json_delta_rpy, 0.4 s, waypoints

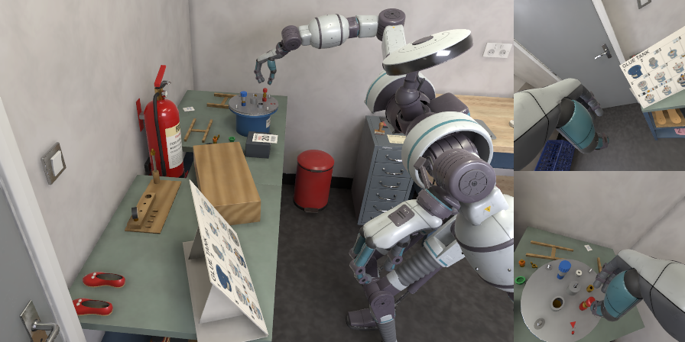R 518 -740 264, 0 0 -100, 76 -65 0, 28, tips 21 34 153, 34 82 155, 9 83 155. L 416 593 383, 0 0 -100, -97 -26 0, 40, tips 21 -27 153, 30 -88 155, 6 -88 154. Base. Camera 721 1152 1006, -8 -83 -56, -100 7 3

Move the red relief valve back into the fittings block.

{"right": {"position": {"x": 0.7, "y": -1.8, "z": -48.3}, "rotation": {"roll": -0.2, "pitch": 0.1, "yaw": 0.0}, "thumb": {"thumb_x": -0.2, "thumb_y": 0.2, "thumb_z": 0.0}, "index": {"index_x": 0.0, "index_y": 0.1, "index_z": 0.0}, "middle": {"middle_x": 0.0, "middle_y": -0.4, "middle_z": 0.0}}, "left": {"position": {"x": 0.8, "y": -0.1, "z": -0.2}, "rotation": {"roll": 0.1, "pitch": 0.1, "yaw": 0.0}, "thumb": {"thumb_x": -0.1, "thumb_y": 0.5, "thumb_z": 0.0}, "index": {"index_x": 0.0, "index_y": -0.2, "index_z": 0.0}}, "base": {"forward": -0.1, "left": -0.1, "turn_left": 0.0}}
